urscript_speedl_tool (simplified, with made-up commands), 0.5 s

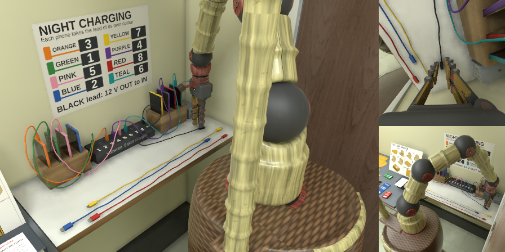R 44 657 1151, 0 100 0, -45 0 89, 18. Base. Camera 695, 0 51 86, 100 0 0

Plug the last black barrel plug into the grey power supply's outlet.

speedl(in_tool([0.004, 0.000, 0.035, 0.00, 0.00, 0.01]), a=5)
rq_move(221)
set_base([0.000, 0.000, 0.000])
